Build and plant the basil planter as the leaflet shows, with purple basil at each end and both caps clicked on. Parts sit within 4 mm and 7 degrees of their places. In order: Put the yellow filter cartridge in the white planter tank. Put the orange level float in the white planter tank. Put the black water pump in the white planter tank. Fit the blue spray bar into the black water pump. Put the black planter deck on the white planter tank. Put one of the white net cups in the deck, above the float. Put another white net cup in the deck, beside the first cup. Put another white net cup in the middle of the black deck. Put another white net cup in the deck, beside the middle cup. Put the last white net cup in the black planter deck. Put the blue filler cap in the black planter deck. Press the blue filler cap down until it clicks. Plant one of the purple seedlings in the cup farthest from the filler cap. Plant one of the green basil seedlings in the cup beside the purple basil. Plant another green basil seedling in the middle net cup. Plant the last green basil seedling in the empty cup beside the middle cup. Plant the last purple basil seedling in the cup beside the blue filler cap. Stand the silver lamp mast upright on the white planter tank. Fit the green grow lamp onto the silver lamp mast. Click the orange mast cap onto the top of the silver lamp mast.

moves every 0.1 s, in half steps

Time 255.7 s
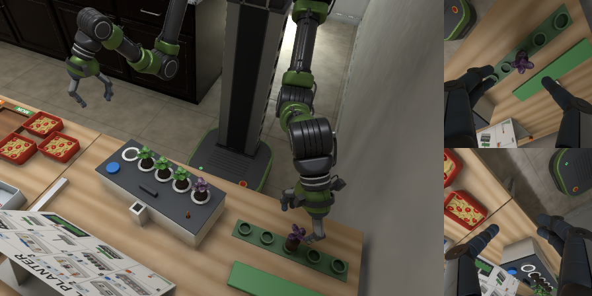C549 R405660437508599488583500556060t500461645i512538646m488538646e451667503 L557660332500600501537501407075t500547646i512455647m488455647e565643424

hold
hold
hold
hold
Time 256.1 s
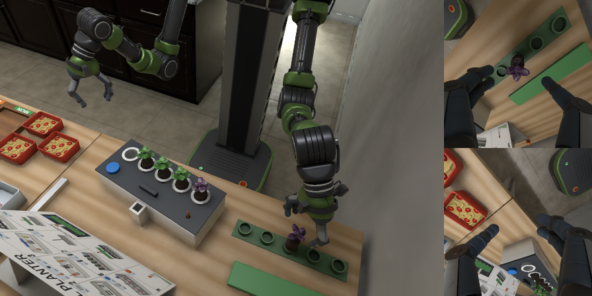C549 R405660437508599488583500556060t500461645i512538646m488538646e451667503 L559663331500600500538500408075t500547646i512455647m488455647e566644424

hold
hold
L499498503
L497498504
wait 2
L499498503
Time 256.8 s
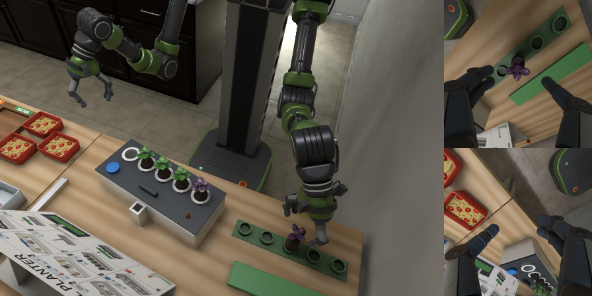C549 R405660437508599488583500556060t500461645i512538646m488538646e451667503 L559663331500600500538500408075t500547646i512455647m488455647e565644424

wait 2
L501514502t500495500i500505500m500505500
L501530502
L502554504t500495500
L502570504500498500500t500495500i500505500m500505500
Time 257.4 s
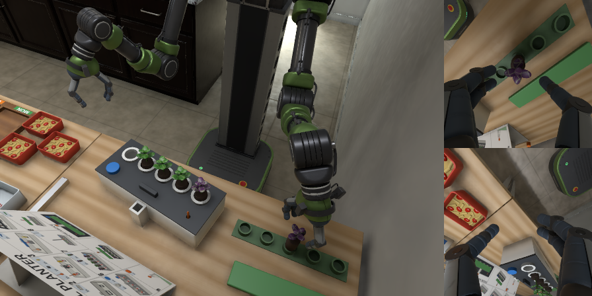C549 R405660437508599488583500556060t500461645i512538646m488538646e451667503 L559667331500600500538500408067t500542646i512459647m488459647e566646425

L502572504t500495500i500505500m500505500
L501566502t500495500i500505500m500505500
L501554502t500495500i500505500m500505500
L501540502t500495500i500505500m500505500
